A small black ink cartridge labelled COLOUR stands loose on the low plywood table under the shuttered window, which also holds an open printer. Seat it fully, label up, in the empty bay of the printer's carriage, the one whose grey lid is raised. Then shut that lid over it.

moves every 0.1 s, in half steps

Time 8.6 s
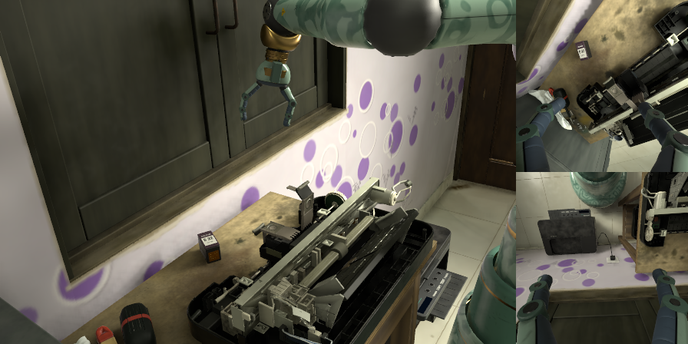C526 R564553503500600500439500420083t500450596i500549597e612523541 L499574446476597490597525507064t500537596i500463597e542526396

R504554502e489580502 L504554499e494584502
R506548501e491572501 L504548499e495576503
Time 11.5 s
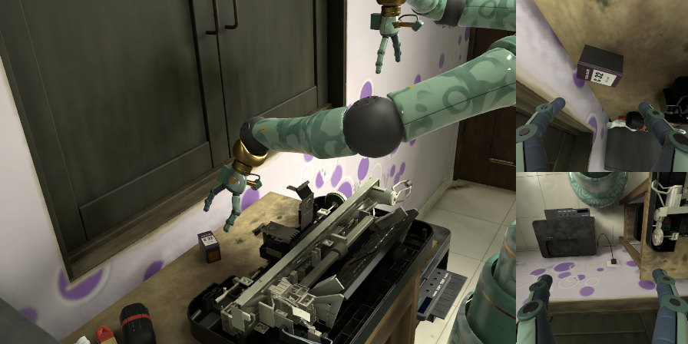C526 R564568503500600500439500420083t500450596i500549597e608548541 L472620445448582477553509416064t500537596i500463597e538566413

L478528500482526502500
L483522499485520503500
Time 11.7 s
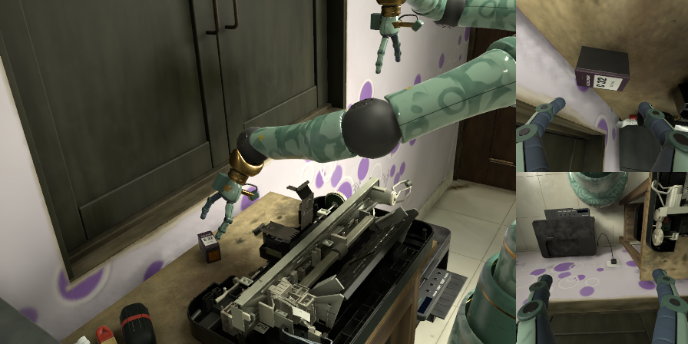C526 R564568503500600500439500420083t500450596i500549597e608548541 L469624445445580476544503410064t500537596i500463597e538568416

L492512498491512501500
hold
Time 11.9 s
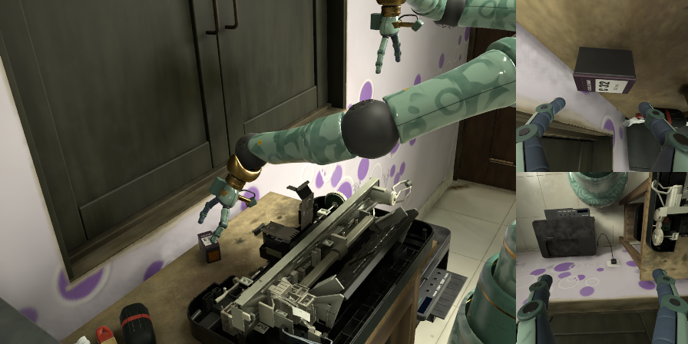C526 R564568503500600500439500420083t500450596i500549597e608548541 L467626445444579476539500408064t500537596i500463597e539569418

hold
hold
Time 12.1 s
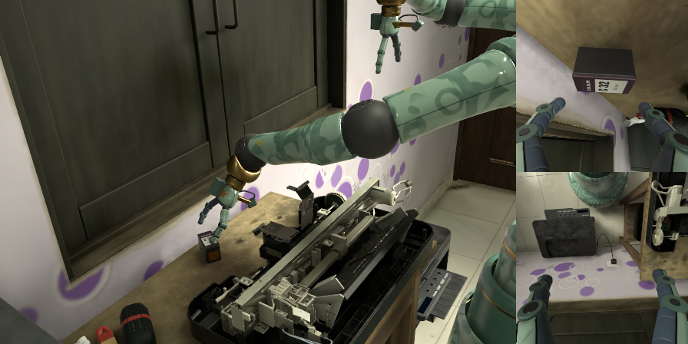C526 R564568503500600500439500420083t500450596i500549597e608548541 L467626445444579476539500408064t500537596i500463597e539569418

L506508501
L507520500t500499500i500501500
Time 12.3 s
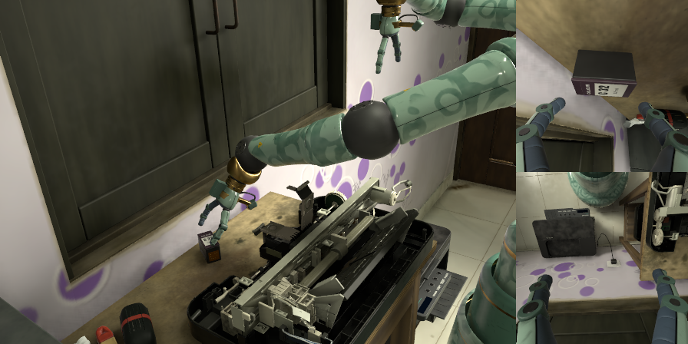C526 R564568503500600500439500420083t500450596i500549597e608548541 L468627445444579476539500408064t500537596i500463597e539569418

L507524500
L504522499
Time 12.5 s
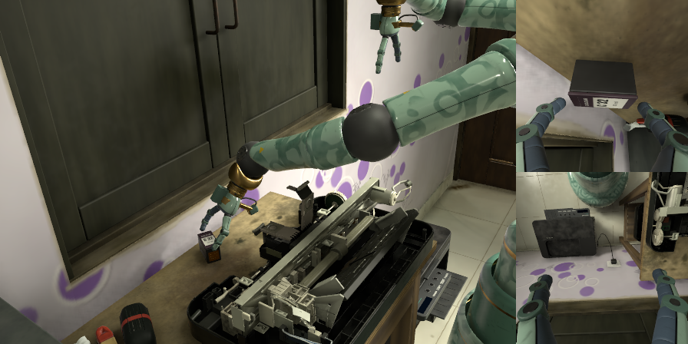C526 R564568503500600500439500420083t500450596i500549597e608548541 L468630445444579476539500408062t500537596i500464597e539571419

L504512499
L504502499
